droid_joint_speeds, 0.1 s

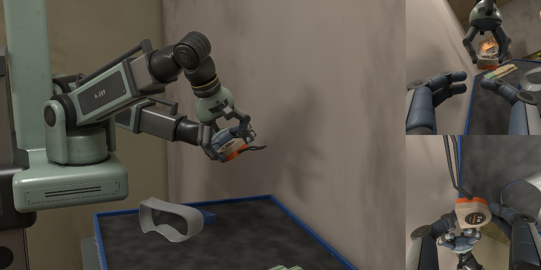R joints 63 113 40 27 -108 120, 343 -509 185, 40 16 -90, -90 -9 -42, 49, tips 0 -33 145, 12 33 146, -12 35 147. L joints -45 78 96 113 -54 -52, 391 -427 168, -7 -98 18, -88 -3 -48, 21, tips 0 20 130, 12 -18 131, -12 -18 130. Torso joints 679. Camera -87 -1617 497, 30 92 -23, 95 -32 -1

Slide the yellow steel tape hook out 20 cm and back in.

[0.06, 0.04, -0.015, -0.18, -0.01, -0.78, 0.73, 0.000, 0.000, 0.000, 0.000, 0.000, 0.000, 0.000, 0.000, 0.000, 0.25, -0.10, -0.072, -0.05, -0.26, -0.01, 0.83, 0.000, 0.000, 0.000, 0.000, 0.000, 0.000, 0.000, 0.000, 0.000, 0.000]
